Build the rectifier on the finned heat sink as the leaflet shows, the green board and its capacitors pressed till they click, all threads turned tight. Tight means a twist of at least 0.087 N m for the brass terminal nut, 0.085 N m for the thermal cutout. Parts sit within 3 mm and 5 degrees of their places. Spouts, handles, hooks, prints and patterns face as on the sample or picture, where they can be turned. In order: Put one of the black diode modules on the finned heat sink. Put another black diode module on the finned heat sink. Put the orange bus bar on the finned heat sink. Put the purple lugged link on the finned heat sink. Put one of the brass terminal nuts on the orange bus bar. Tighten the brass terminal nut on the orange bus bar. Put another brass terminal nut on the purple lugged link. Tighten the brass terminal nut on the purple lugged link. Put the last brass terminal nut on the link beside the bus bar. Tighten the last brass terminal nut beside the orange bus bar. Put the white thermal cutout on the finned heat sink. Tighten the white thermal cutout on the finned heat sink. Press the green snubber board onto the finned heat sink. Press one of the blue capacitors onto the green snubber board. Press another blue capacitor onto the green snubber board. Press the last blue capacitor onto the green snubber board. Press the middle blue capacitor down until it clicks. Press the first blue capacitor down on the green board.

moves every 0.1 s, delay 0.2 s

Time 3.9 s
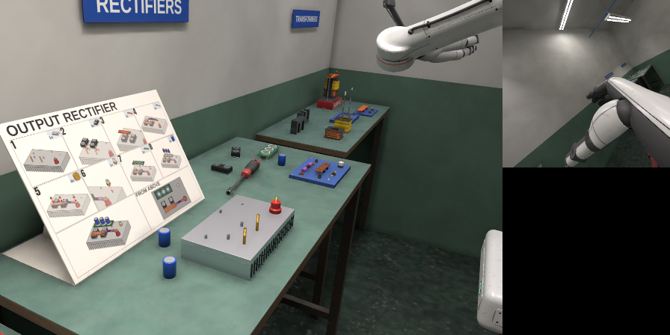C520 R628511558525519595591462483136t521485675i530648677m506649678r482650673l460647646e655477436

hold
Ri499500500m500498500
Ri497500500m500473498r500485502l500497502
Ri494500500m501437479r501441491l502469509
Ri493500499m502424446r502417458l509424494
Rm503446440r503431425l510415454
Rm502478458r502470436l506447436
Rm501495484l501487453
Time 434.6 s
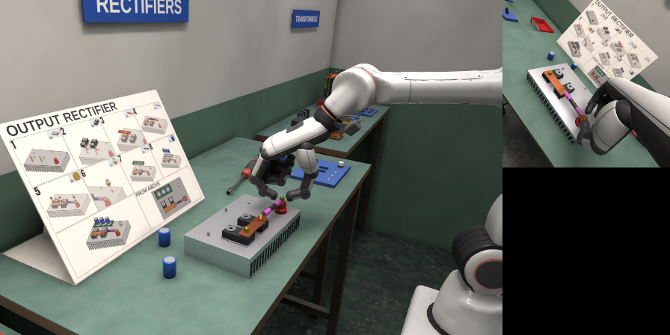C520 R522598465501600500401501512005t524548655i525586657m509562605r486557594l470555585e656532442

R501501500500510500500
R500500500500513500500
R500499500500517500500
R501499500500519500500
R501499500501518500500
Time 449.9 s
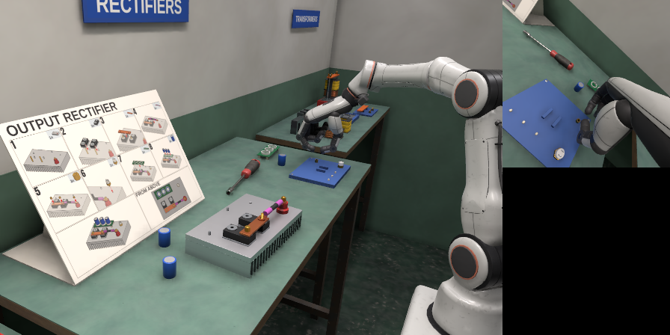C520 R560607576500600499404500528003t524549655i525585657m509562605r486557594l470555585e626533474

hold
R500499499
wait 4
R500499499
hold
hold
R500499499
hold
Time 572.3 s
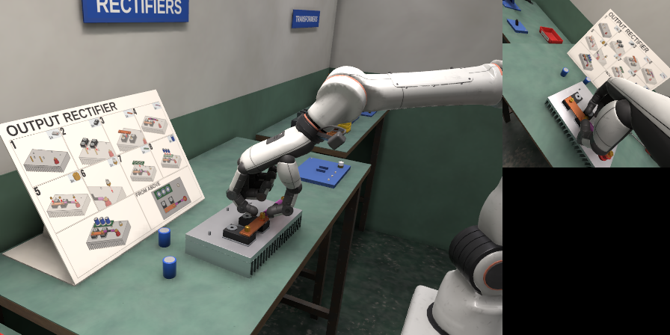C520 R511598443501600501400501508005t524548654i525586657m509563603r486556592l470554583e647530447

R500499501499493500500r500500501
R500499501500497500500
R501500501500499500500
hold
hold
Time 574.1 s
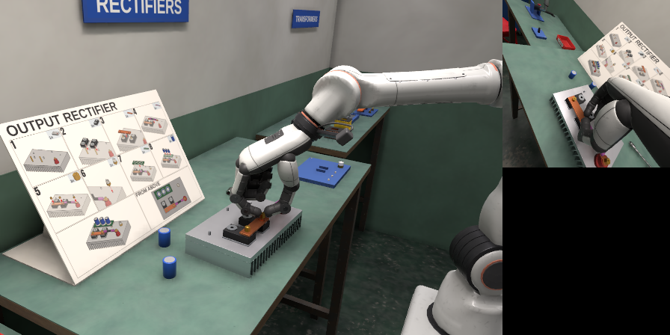C520 R510598443501600500400501494000t524553655i526578657m509562605r486557594l470555585e647530447

R501499500500518501500t501504499i501495498m500500495r500500496l501500496
R501499500500520500500m500500495r500500496l500500496
R501500500500522500500t501505498i501494497m500500496r500500496
R501500500500524500500t501506498i501493497m500500496r500501496l500501497
R501500500500527499500t501507497i501492496m500500496r500501496l501501497
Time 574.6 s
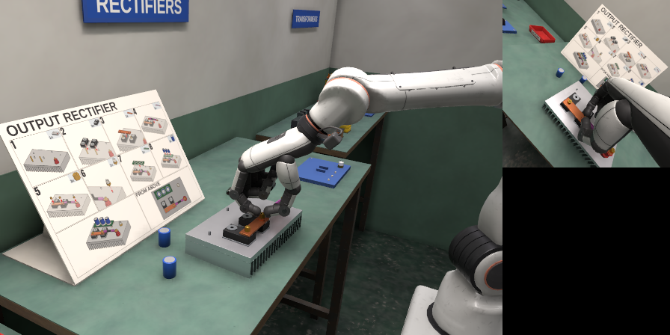C520 R511598443500600499403500524000t524553654i526578657m509562599r486557588l470556579e647530448

R501500500500531499500m500500496r500501496l501501497
R501500499501534500500m500501496r499501497l500501497
R501500499501534500500
R500500499500530499500t501505498i501493497r500501499
R500500500500524499500t500502499i500498499m500499501r501500500l501500500
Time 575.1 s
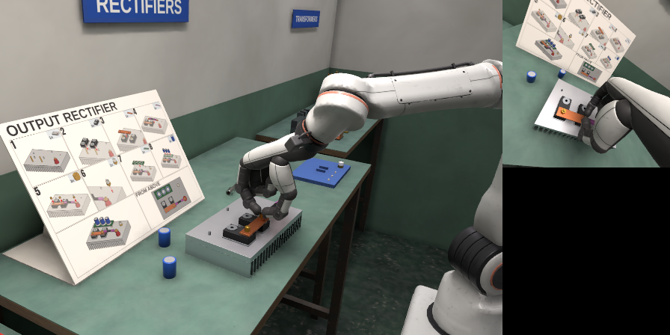C520 R511598443499600499430500571000t524553654i526579657m509562592r486558582l470557575e639529448

R500500500500515499500t500499500i500501500m500499502r501499501l501499501
R501501500500502499500t501498500i500502500
R501501500500491499500t501497500i500502500l500500501
R501499501500480499500t500497500i499503500
R501499501500473499500t500497500i500503500
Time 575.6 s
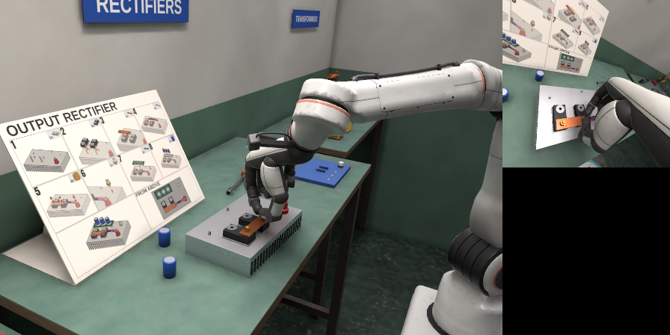C520 R511598443499600500458500591000t524553655i526580657m509562592r487557583l470557574e629529446

R501498501500467500500t500499500i500504500m500500502r499500502l500500502
R501499501500465501500i500502499m500500507r499500505l501499505
R502499501499467501500m500500509r499499505l500499505
R502499501499470501500m499500508r500498504l500499505
R501498501499475501500m499500503r500500503l501499504
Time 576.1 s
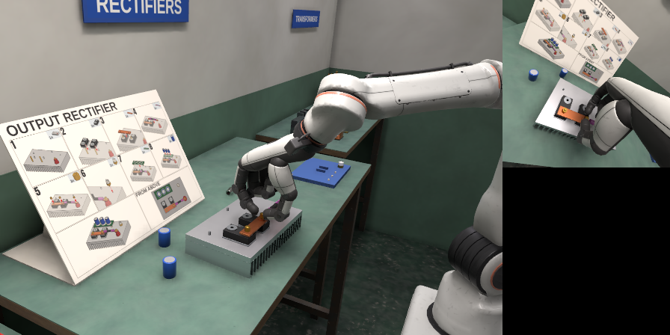C520 R511598443501600500419501559002t524549655i526584657m509562596r486557585l470557577e641529449

R500498501500477501500m500500503r500500503l500500502
R500498501500479501500r500500503l500500502
R501499501499480501500m500501503r500500503l500500502
R501499501499483501500r500501502
R501499501499486501500t500503500i500497500
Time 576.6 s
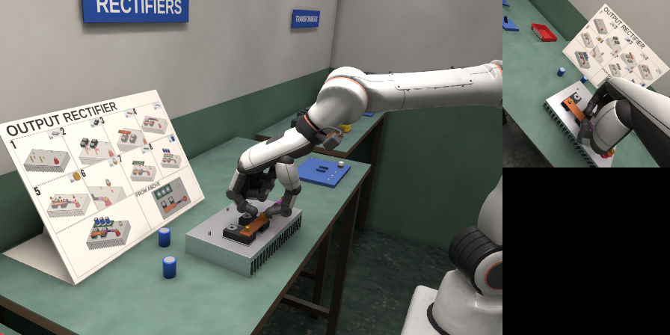C520 R510598443501600501401501515002t524549655i525585657m509561604r486556591l469556583e647530448

R501499500499490501500t500505500i500495500
R500499500499493500500
R500500501499496500500t500504500i501495500
R501500501t500498500i501495500
Ri501495500
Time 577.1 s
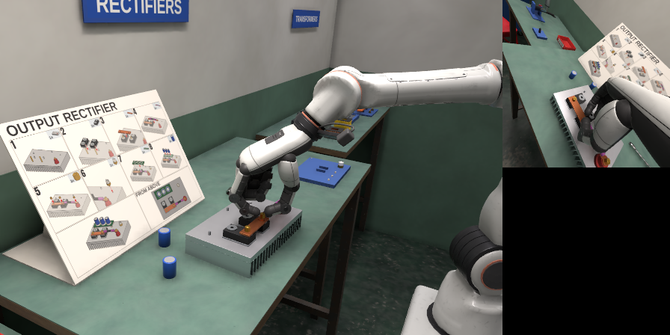C520 R511598443500600500400500491000t524553655i526581657m509562605r486557593l470556585e647530447

Rt500501499i500498499
Rt500505498i500497497m500500497r500501498l501500498
R501500500500503500500m500499495r500500496l501500496
R501500500500506500500t501505498i501496497r500500496
R501499501500509500500i501495498m500500495r500500496l500500496
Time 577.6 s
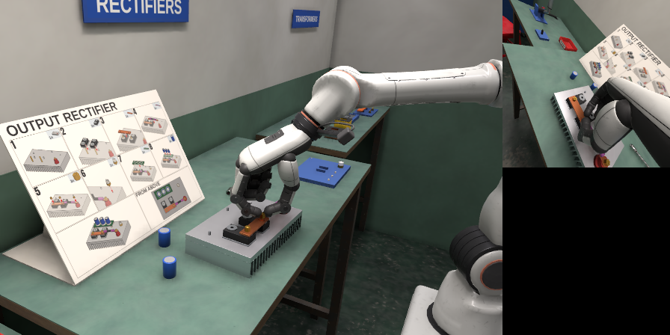C520 R510598443500600500400500491000t524553654i526578657m509562604r486557592l470556583e646530446

R501499501500512500500t501506498i501494498m500500495r500500496l500501496
R501500500500516500500i501493497r500501496
R501500500500519500500t501507497m500500496r499501496l501501497
R501500500501520500500i501492496m500500496r499501497l501501497
R501500500501521500500t502508497m500500496r499501497l500501497
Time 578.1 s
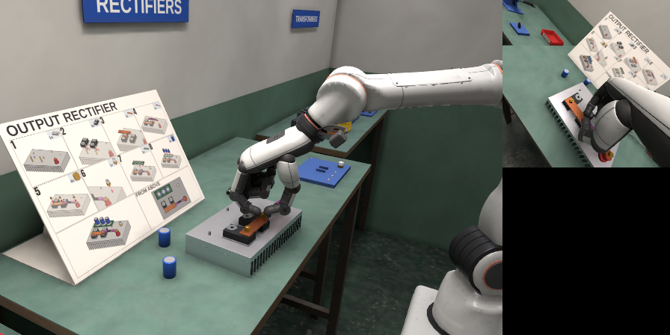C520 R511598443500600499401500514000t524553655i526578657m509561596r486557585l470557577e648530447

R501500500500523500500m500501497r500501497l500501497
R501500500500527500500
R501500500500531500500t502508496m500502498r500502498l500501498
R500500500500535499500
R500500500500533499500
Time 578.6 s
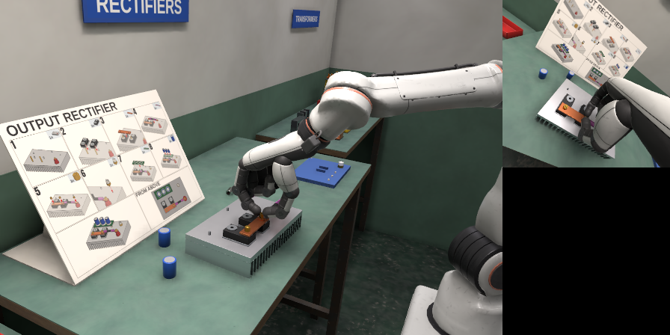C520 R511598443499600499417500556000t524554655i526579657m509563591r486559581l469558573e644530449

R500500500500530499500t501506497i501494497m500500499r500501499
R500500500500523499500t501502499i501498499m500499500r499500500
R500501500500515499500t500499500i500501500m500500501r500499500
R501501500500502499500i500502500m500500501
R501500500500490499500t500497500i499503500
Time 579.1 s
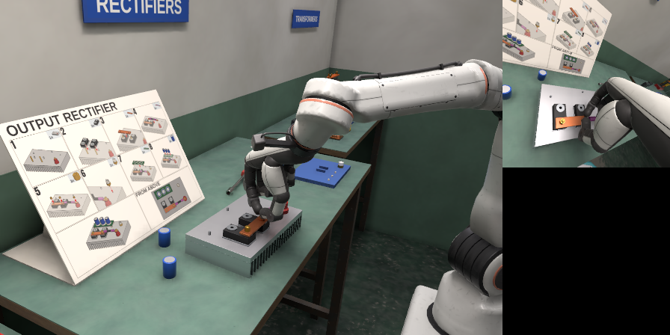C520 R511598443499600500457500590000t523553655i526579657m509563590r486560580l469559572e630529446

R501499501500480499500t500497500i499503500
R501499501500472499500t500496500i499504500m500499502r500500502l500499502
R501499501500467500500t501498500m500499507r500500505l500499504
R501499501500465501500m500500508r500499505l501499504
R502499501499467501500i500500499m500499505r500498509l501498507
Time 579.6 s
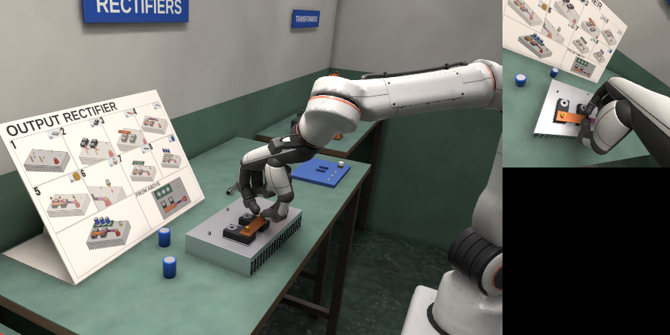C520 R511598443501600500432501573002t524549655i525583657m509563592r486559581l469558573e635529447

R502498501499471501500m500500503l501499505
R501498501499474501500m500500503r500499506l500501504
R500498501499477501500t500499500i500501500l500500502
R500499501499479501500m499500503r500500502l500500502
R501499500499481501500m499500503
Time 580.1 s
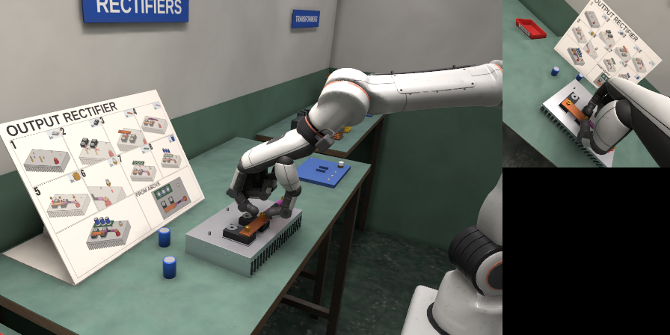C520 R511598443502600500404501526003t524549655i525584657m509562600r486557592l469557581e646530448

R501499500499483501500m500500503l501499502
R500498501500486501500m500500503
R500499501500489501500r500500501
R501499501499493501500
R501499501499497500500m500500501
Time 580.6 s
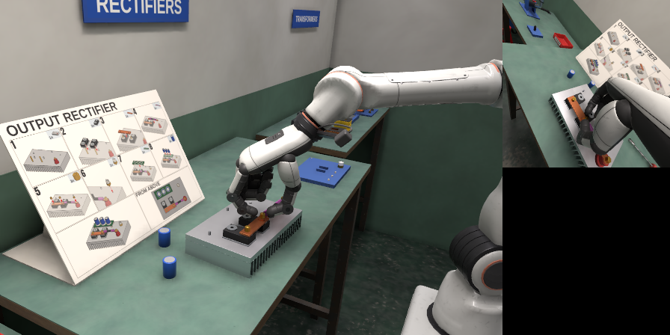C520 R510598443500600501400500495005t524548655i525586657m509562604r486557593l470556584e647530447

hold
hold
hold
R501500500500499500500t500505500i500495500
R502500500500498500500
Rt500505500i501494500
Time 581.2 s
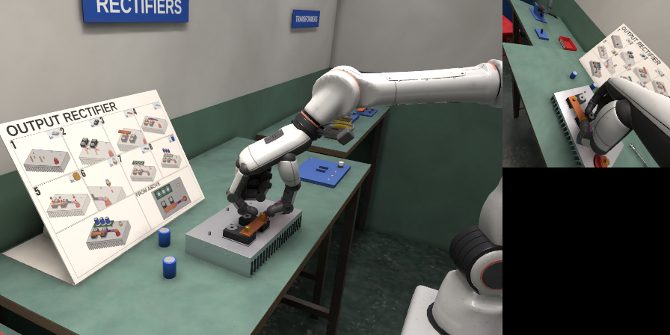C520 R510598443500600500400500490004t524548655i525586657m509562605r486557594l470556584e646530447

R501499501500502500500t500504500i501494500
R501499501500504500500i501494500
R501499501500506500500t500504499i500500499
R501500501500509500500t500501498i500497497r500500499
R501500500500512500500t501503497i501494496m500500496r500501497l500500498
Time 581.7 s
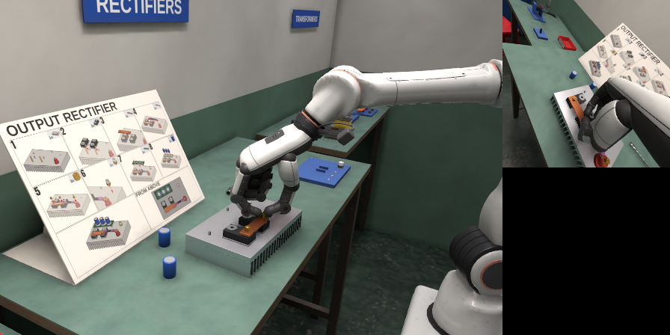C520 R511598443500600500400500493000t524554656i526579658m509562605r486557594l470556584e647530447

R500500500500516501500t501506496i501491496r500500496l501500496
R501500500500518501500m500500495r500500496l501501496
R501500500500520500500m500500495r499500496l501501496
R501500500500521499500r499500496l501501497
R502500500500524499500m500500496r500501496l500501497
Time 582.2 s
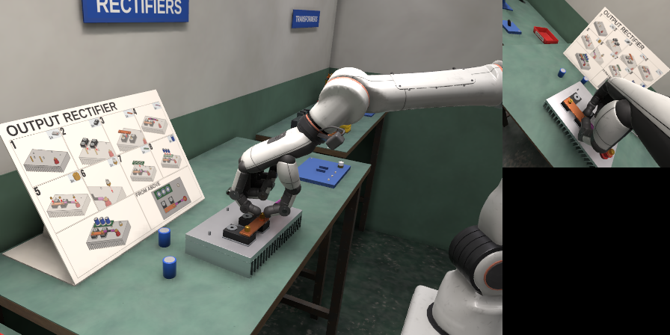C520 R511598443500600500402500520000t524554654i526579657m509562600r486557589l470556580e648530448

R502500500500527500500m500500496r500501496l500501497
R501500500500531500500
R501500500501533500500m500500496r500501496l500501497
R501500500501533499500m500500496l500501497
R501500500500530499500t501505498i501494497m500500498
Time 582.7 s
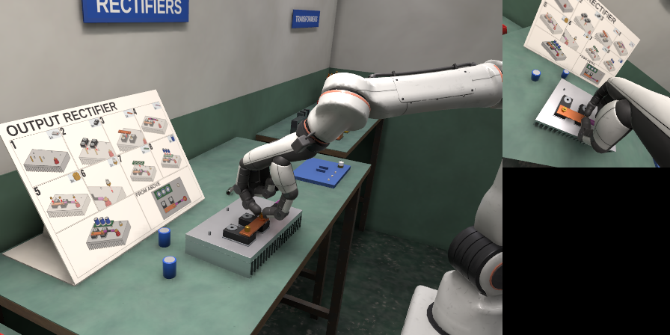C520 R511598443499600499425500566000t524553654i526579657m509562594r486558584l470558576e642529449

R501500500500523499500t500502499i500498499m500500501r500500501l500500501
R501500499500515499500t500499500i500501500m500500503r500499502
R501500500500503499500t500498500i500502500l500499502
R501500500500491499500t500497500i500502500r500500501
R501500501500479499500t500497500i499503500
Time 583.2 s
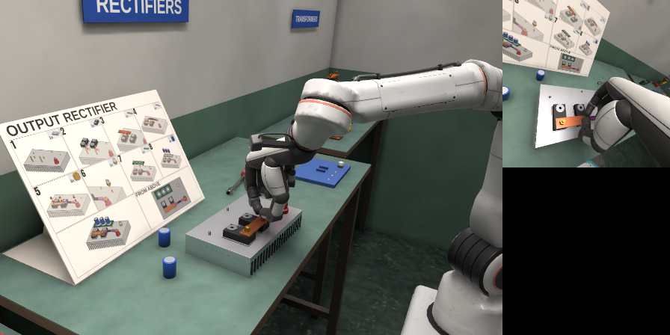C520 R511598443499600500458500591000t524553654i526580657m509562593r486558583l469559575e630529446

R501499501500472500500t500497500i499503500
R501499501500467500500t500499500i499503500m500500501r500500501l501500501
R501499501500465501500i500502499m500500503r500499503l501498504
R501499501499467501500l501498504
R502498501499471501500i500500499m500500503r499499503l501498504
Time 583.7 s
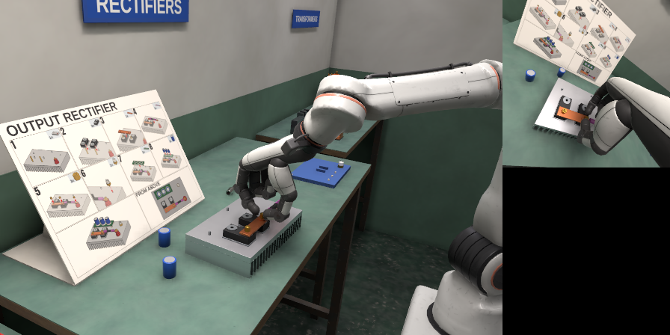C520 R511599443502600501422501562002t524550654i525584657m509562594r486558584l469558576e639529448

R501498501499475501500i500499500m500500503r499500503l501499504
R500498501499478501500m500500503r500500503
R500499501499479501500m499500503r500500503l500500503
R501499501500480501500m499500503r500500503l500500502
R501499501500483501500m500500503r500500503l500500502
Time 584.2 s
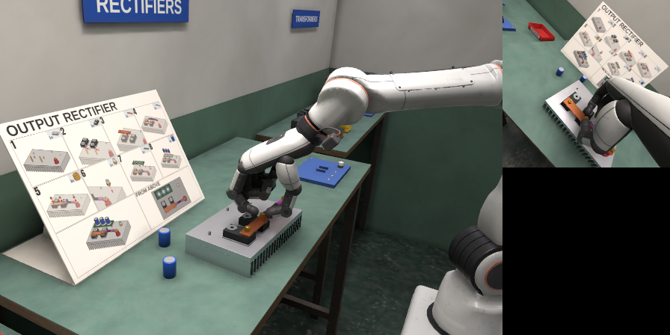C520 R511598443501600500402501517002t524550654i525584657m509562599r486557590l470555582e647530448

R501499501499486501500t500502500i500497500m500500505r500501503
R501499501499490501500t501505500i501495500
R501499501499493500500i501495500
R501499500499496500500t500504500i500495500m500501501
Rt500503500i500499500
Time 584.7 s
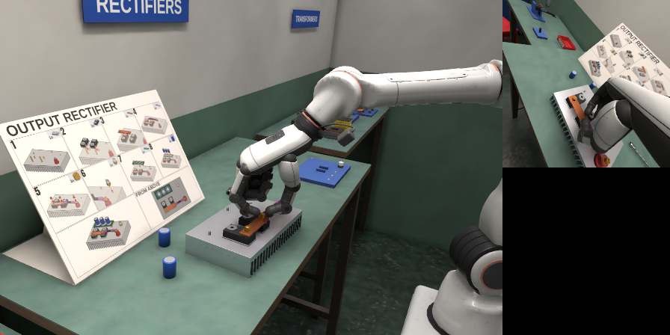C520 R511598443500600501400500491000t524553654i526581657m509561605r486557594l470555585e647530447

Rt500501499i500497498m500501499r500500499
Rt501503497i501495496m500500496r500500496l501501497
R500500501t501506496i501492496m500499495l501501496
Rm500500495r500500496
R501499501500501500500m500500495r500500496l501501496
R501500501500504500500m500500496r500500496
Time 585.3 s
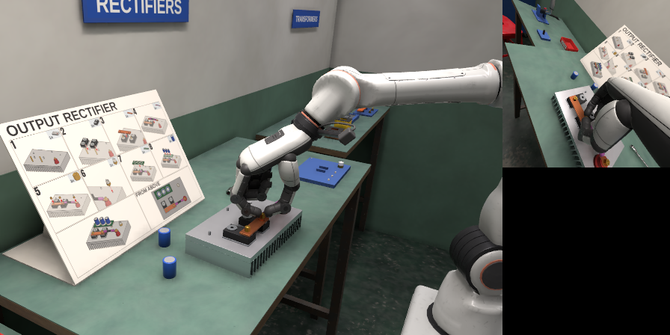C520 R511598443500600500401500489000t524554654i526579656m509562602r486557591l470556582e647530446

R501500501500508500500m500500496r500501496l501501497
R501500501500511500500m500500496r500501496l500501497
R501500500500514500500m500500496r499501496l500501497
R501500501500517500500m500500496r499501496l500501497
R501500501500519500500
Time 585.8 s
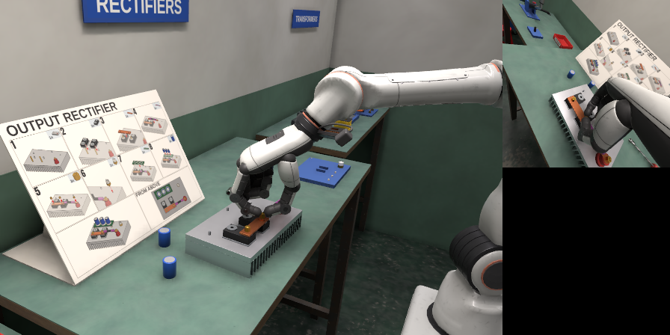C520 R511598443500600500400500499000t524554654i526579657m509562595r486558585l470557577e647530447

R501500500500521500500m500501497r500501497l500501498
R501500500500523500500
R501500500500525500500m500502499r500502498
R501500500500528500500
R501500500500532500500
